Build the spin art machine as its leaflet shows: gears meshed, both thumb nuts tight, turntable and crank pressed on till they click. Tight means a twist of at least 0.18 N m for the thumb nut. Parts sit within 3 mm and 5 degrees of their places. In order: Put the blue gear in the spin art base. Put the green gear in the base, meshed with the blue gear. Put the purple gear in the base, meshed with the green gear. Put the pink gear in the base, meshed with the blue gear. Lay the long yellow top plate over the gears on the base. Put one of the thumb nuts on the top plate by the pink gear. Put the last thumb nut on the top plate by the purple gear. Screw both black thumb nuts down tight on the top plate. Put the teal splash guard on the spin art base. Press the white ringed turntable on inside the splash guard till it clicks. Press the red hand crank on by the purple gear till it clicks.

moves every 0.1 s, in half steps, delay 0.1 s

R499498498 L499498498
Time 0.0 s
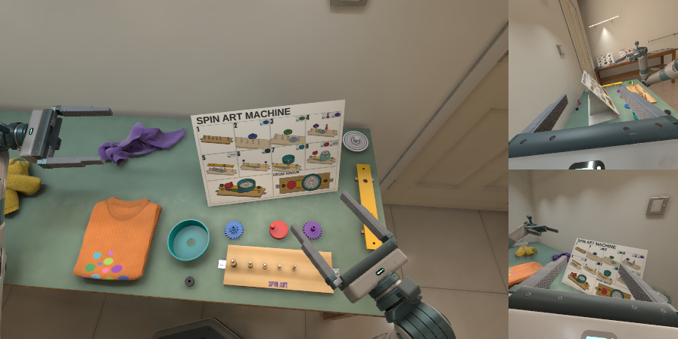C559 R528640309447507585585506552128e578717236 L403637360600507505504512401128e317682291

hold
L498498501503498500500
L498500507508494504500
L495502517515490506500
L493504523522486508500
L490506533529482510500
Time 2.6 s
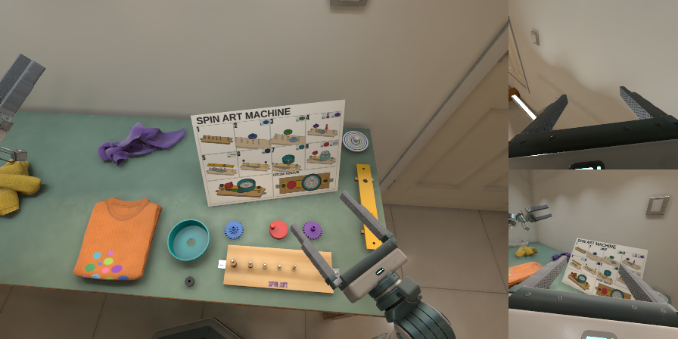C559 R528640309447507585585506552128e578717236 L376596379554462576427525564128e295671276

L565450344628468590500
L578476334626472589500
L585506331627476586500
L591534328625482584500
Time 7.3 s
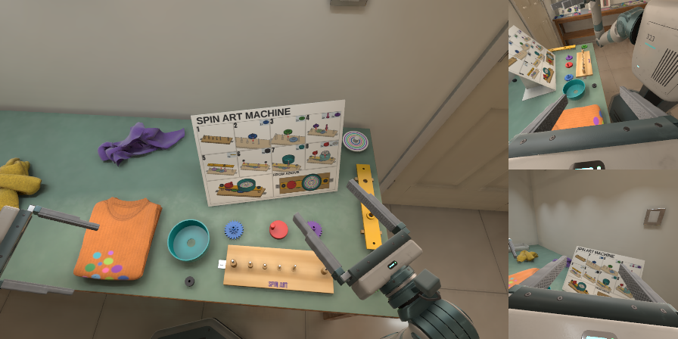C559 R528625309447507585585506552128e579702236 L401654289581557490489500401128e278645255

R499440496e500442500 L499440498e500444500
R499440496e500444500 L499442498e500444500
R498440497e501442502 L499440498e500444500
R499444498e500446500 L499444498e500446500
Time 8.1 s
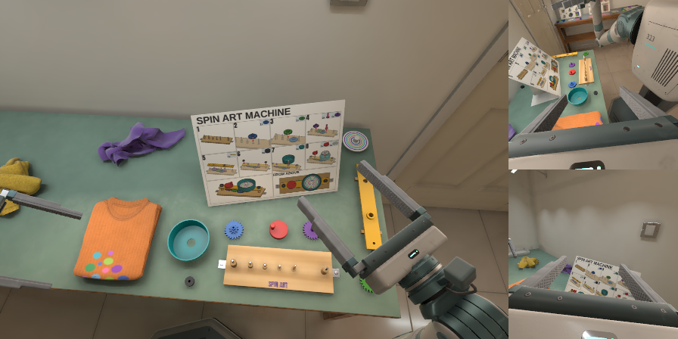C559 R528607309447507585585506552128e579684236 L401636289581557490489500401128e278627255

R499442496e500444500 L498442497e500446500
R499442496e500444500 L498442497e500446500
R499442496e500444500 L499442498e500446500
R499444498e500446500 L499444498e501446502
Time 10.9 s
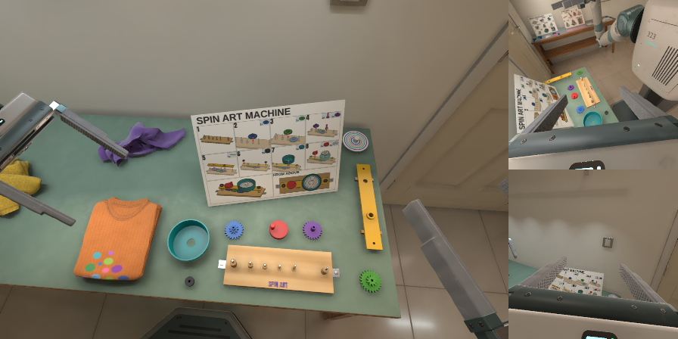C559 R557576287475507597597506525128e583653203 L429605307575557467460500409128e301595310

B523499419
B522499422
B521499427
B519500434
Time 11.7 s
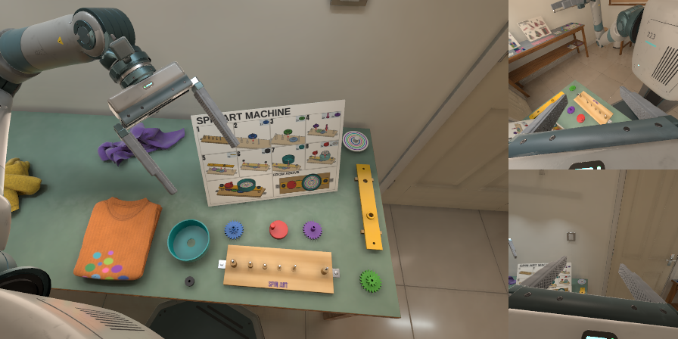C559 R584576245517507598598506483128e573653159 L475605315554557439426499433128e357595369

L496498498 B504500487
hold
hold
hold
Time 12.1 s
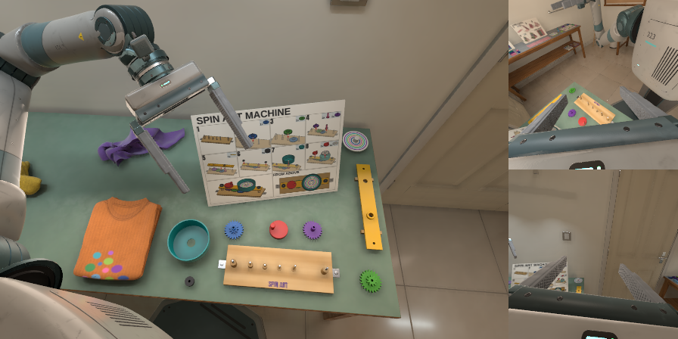C559 R585576241520507598598506480128e571653154 L479605315552557437423499436128e365595374

hold
hold
hold
hold
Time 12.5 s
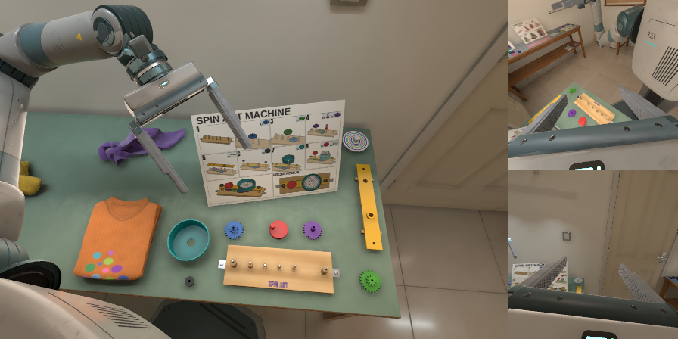C559 R585576241520507598598506480128e571652154 L479605315553557437423500436128e365595374

R496500498 L496500498
R497508502 L497510500500498500500
R495522507497498500500 L496524501500496500500
R492548516493494501500 L495550504500490500500
R489572524488490501500 L494574505501484502494
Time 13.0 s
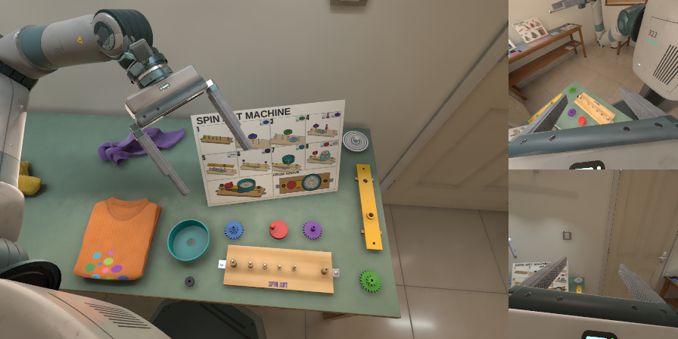C559 R585578242519508598598506480128e570654154 L479607315553557438424500435128e365596374

R486600534483486501500 L492602506503478500500
R484618541480484501489 L491620507503472500483
R484630544479482499500 L489634509503470500500e439544474
R482634545479482499482 L487636510502470503484
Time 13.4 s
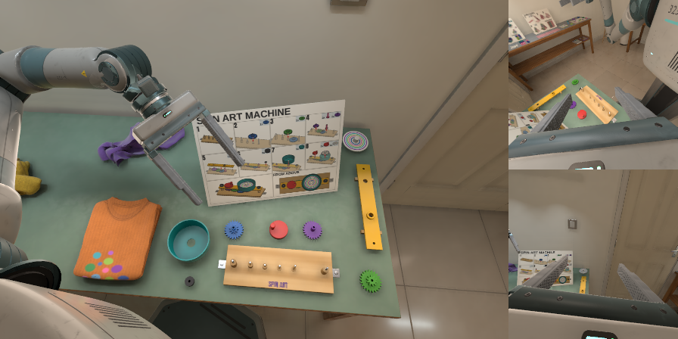C559 R583594248512517598599505487117e565661155 L478624316560558445433500426105e358602372

R482638545477482500500 L487638510502470503500
R484638544477482500488 L487638510502470503485
R482638542478482497500e448538503 L489638509502470503500
R482636542478482497488 L489638509502472503484
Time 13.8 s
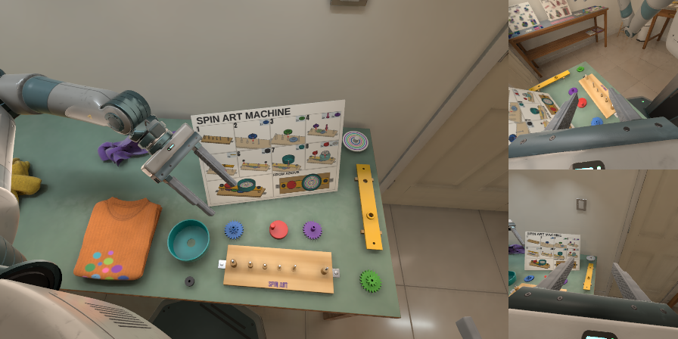C559 R581617255502528596600504497092e557671157 L477647318568560457447500415074e349609367

R482636542479482496500 L489638509502472503500
R485636542479484496489 L489638509502472503500
R485636542479484496500 L492632509502472503500
R485636542479484496489 L493622508501474502500e488576469
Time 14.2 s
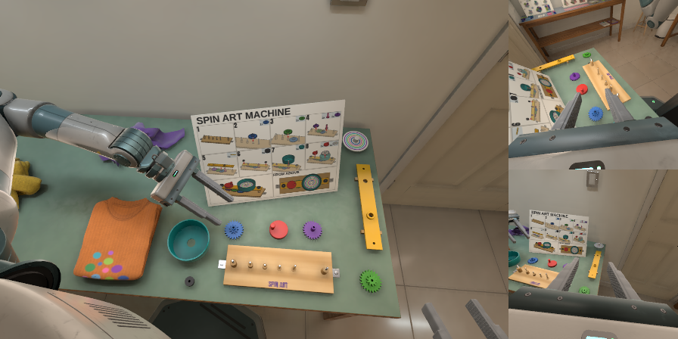C559 R578639262493539592600502507069e549677158 L475669319573561468460500408058e345620363

R484636541479484496500 L497604505501476502500e492572471
R484636541482484496500 L498586504501478502500e496564472
R484634541482486496500 L502562503503484500500
R485632542482486494500 L504540502503490500500
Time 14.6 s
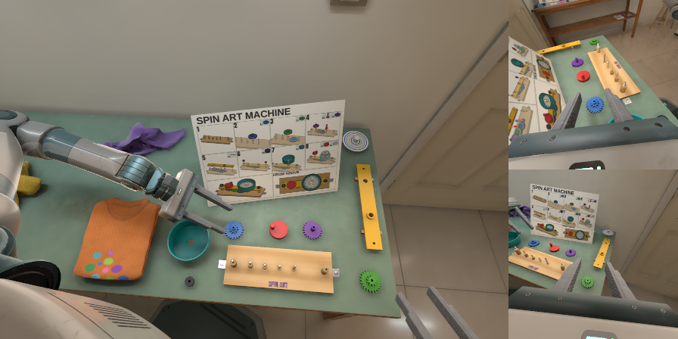C559 R576659269486548587599502515058e544681160 L475685320575562477471499404058e343632358

R487626541482486494500 L503520500
R487618538482486494500
R488600530485488494500
R489582524488490494500e497512522
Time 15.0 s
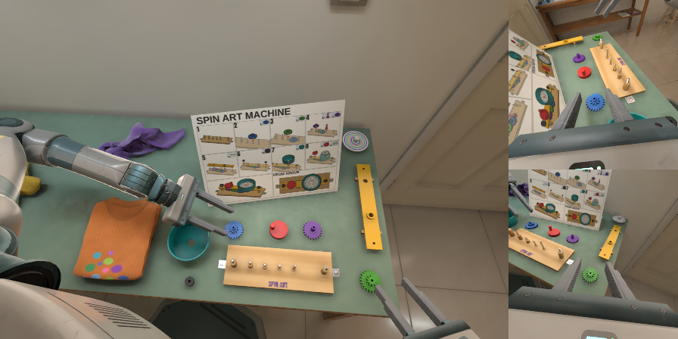C559 R574682277480557580597501524058e542683163 L475690321576562481476500403058e343637356

R491558517492494496500
R494538512
R497520505497498500500
hold
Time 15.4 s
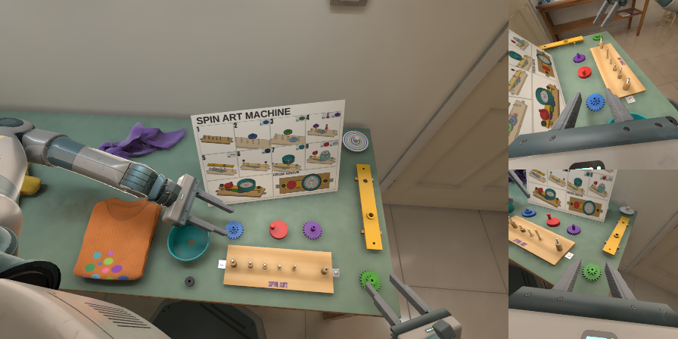C559 R572691279478561576596500527058e541685166 L475690321576562481476500403058e343637356

hold
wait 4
R499496498
hold
hold
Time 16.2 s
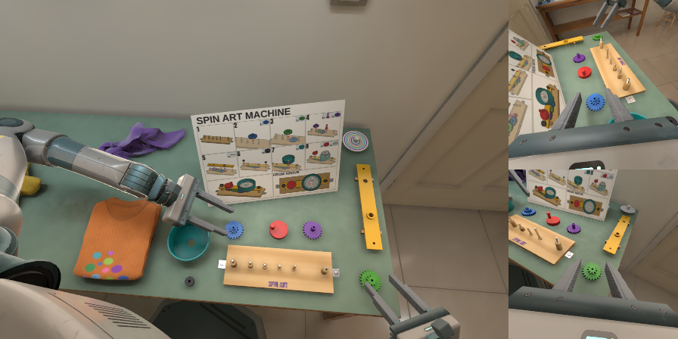C559 R572692280478561576596500528058e542685166 L475690321576562481476500403058e343637356

hold
L503504498
L506512498500498500495
L512522496
L513530494498498501487
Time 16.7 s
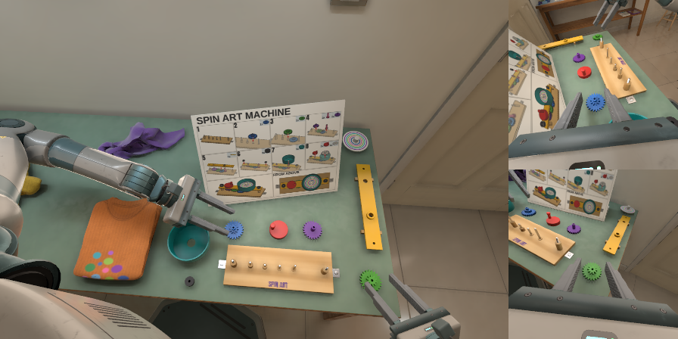C559 R572692280478561576596500528058e542685166 L476691321576562482476500403053e344637356

L515534493
L513532494500500500490
L511526494500500500500
L509520495
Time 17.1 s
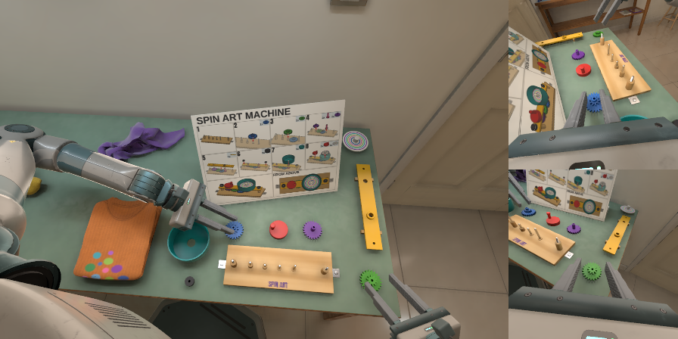C559 R572692280478561576596500528058e542685166 L479697320576562481476500403030e346642356

L505512496
hold
hold
L499500498500500500470
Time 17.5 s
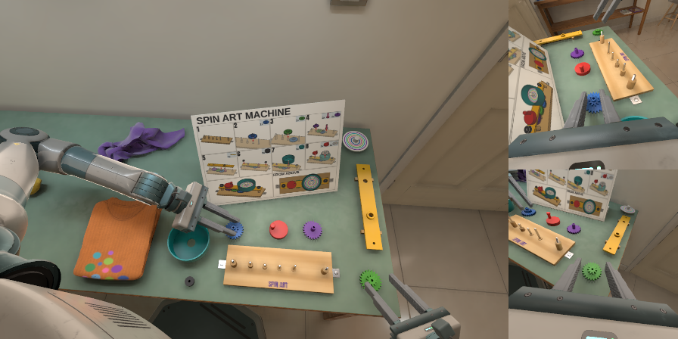C559 R572692280478561576596500528058e542685166 L480699320576562481476500403030e348644355

hold
hold
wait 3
L500488500
L499474498
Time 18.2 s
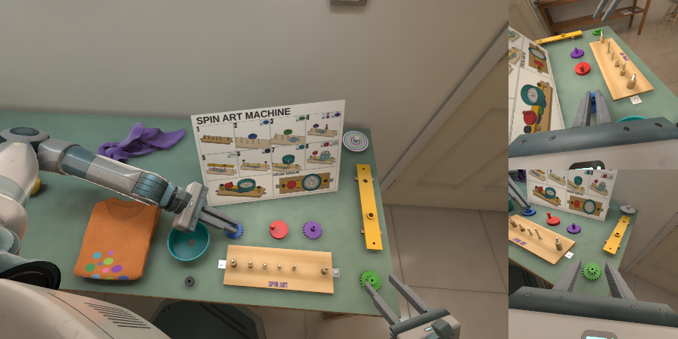C559 R572692280478561576596500528058e542685166 L480699320576562481476500403012e348644355

L505448493500502500500e511474520
L513426484500506500500
L537412466500512500500
R499498498 L559412446500516500500
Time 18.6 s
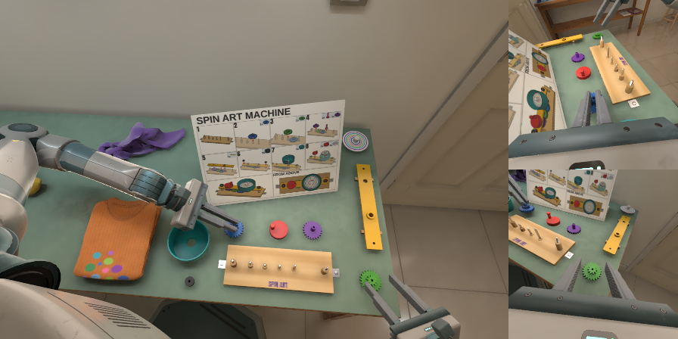C559 R572692280478561576596500528058e542685166 L480693319576562481476500403012e349641357

L580422427500518500500
L591436415500520500500e649520540
L599450409500520500500e663524532
L599466406500520500500e665522522
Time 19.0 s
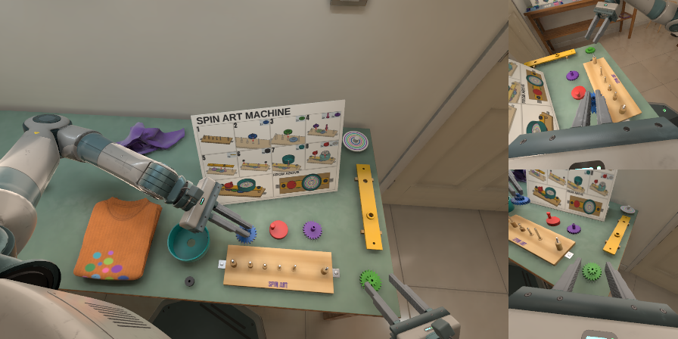C559 R572692280478561576596500528058e542685166 L491680309573563474467499406012e366642364

L594488413499520498500
L582508423499518498500
L558532444500516500500
L534544463502512499500
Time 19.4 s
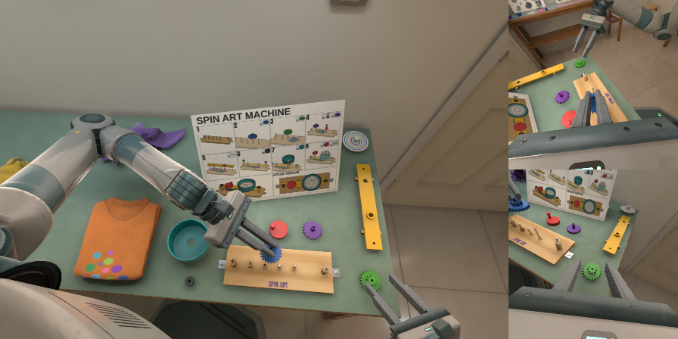C559 R572692280478561576596500528058e542685166 L506677296570563466458499409012e391646366

L515544480
L504536492
hold
L499508498
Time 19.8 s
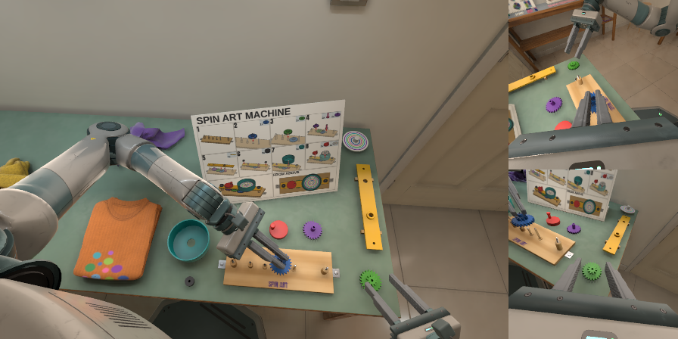C559 R572692280478561576596500528058e542685166 L512684290568563462452500412012e397651363

Le501494504
hold
hold
hold
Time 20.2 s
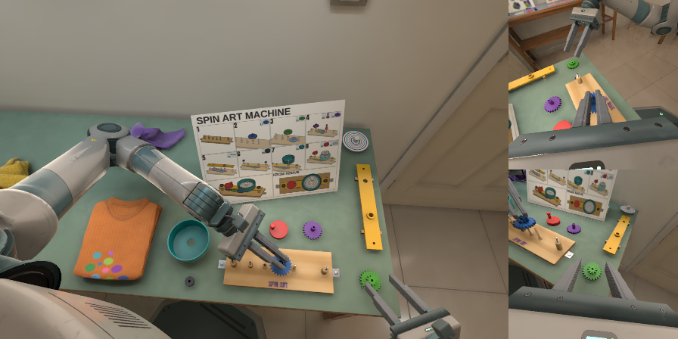C559 R572692280478561576596500528058e541685166 L512685290568562462452500412012e397652363

L497506500
L497514500
L498520501
L498522501
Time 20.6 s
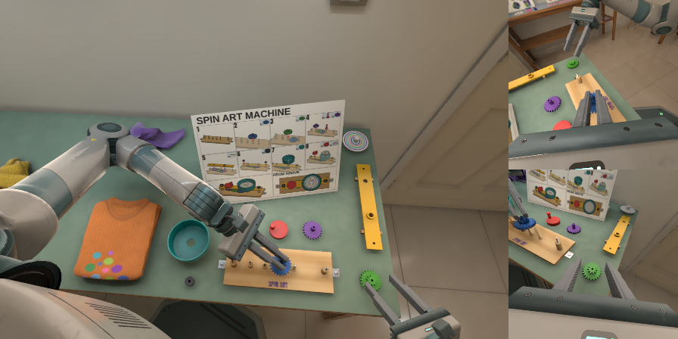C559 R572692280478561576596500528058e542685166 L512686290568563462452500412012e396652363

L498520501
L497518500
hold
hold
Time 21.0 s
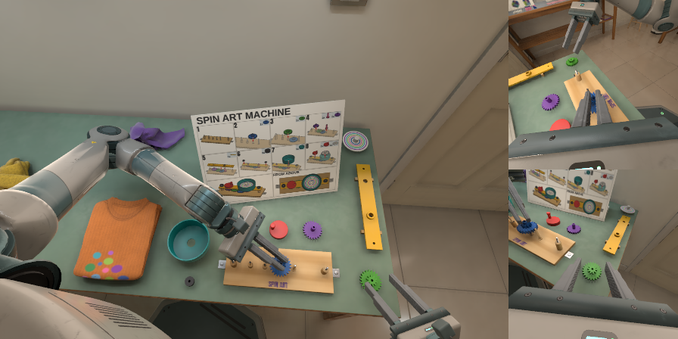C559 R572692280478561576596500528058e542685166 L512690290568562462452500412012e395653362

hold
hold
R497502502500492500500 L499504498
R497506505500482500500 L499510498
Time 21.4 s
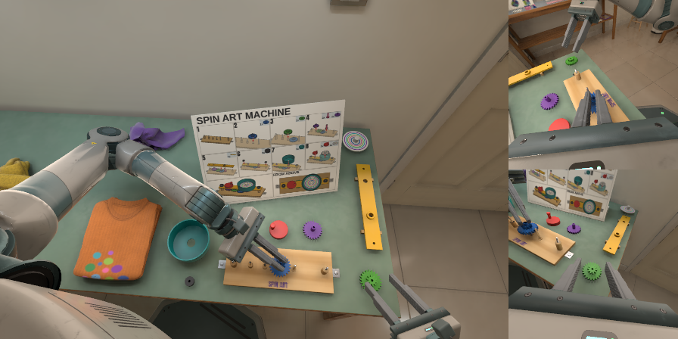C559 R572692280478561576596500528058e542685166 L512691290568563462452500412012e395654362

R496514508500470500500 L497520500
R497520510502462499493 L497524500
R496528511502460499500 L497524500
R494532512502466499493 L497520500
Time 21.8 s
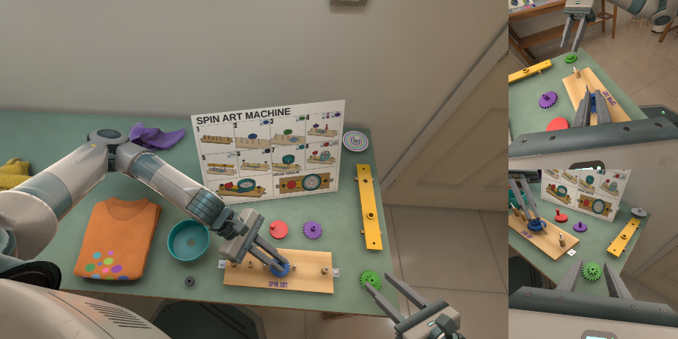C559 R572695281466561571590500543051e547683168 L512694290568563462452500412012e394655361

R493532513499478498500
R490528510
R493518508499496498500
hold
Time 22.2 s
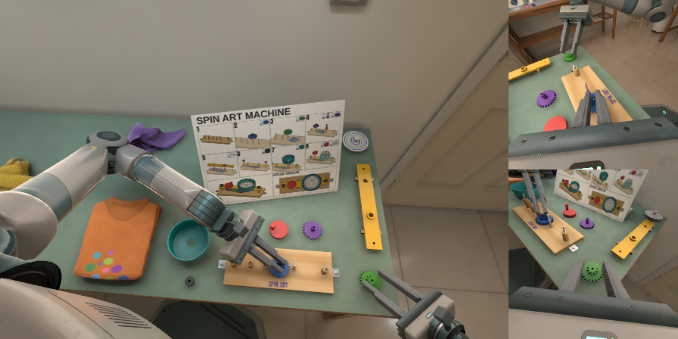C559 R571700283457561567584500554045e552682172 L512696290568562462452500412012e393657360

hold
R497498500500500500460
R497498500500500500460
R497498500500500500464
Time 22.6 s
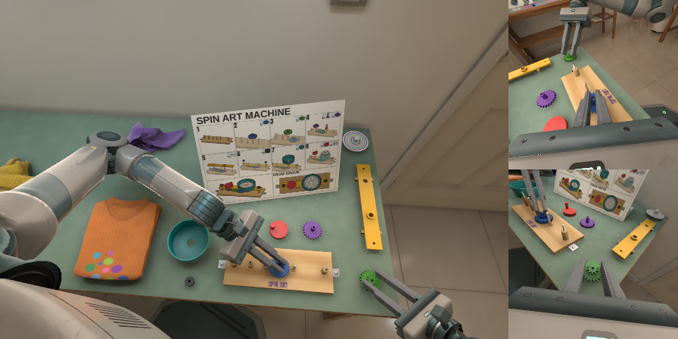C559 R571701283457561566584500554027e552682173 L512696290569562462452500412012e393657360

R499498498
Re498504507
hold
hold
hold
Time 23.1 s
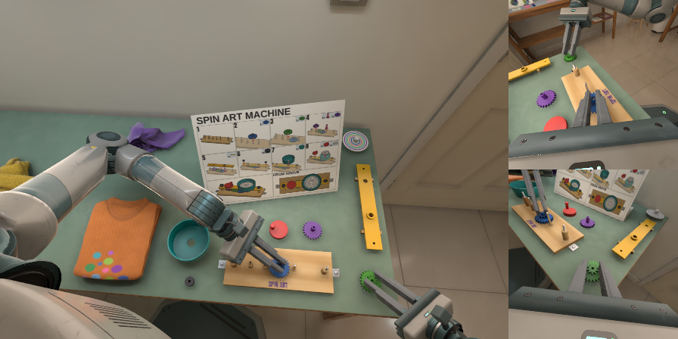C559 R571701283457561566584500554027e551683173 L512696290569562462452500412012e393657360

L497502500498500501518
hold
hold
hold
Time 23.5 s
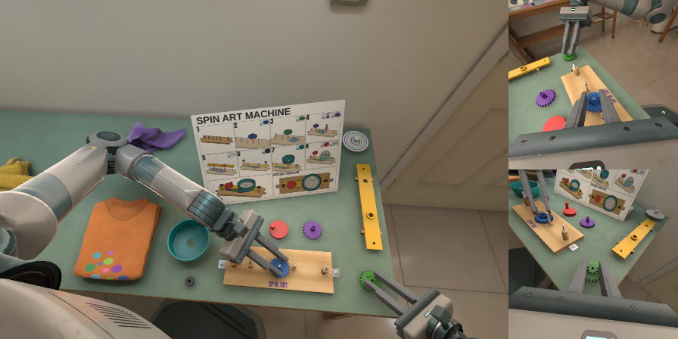C559 R571701283457561566584500554027e551683173 L512696290568562462452499412030e393657360

R497496500 L497496500
R497486500 L496488501
R494472499 L491476505
R484446502500494500500 L490454516502494499500e494476515
R467428503500486500500 L491434530502490499500
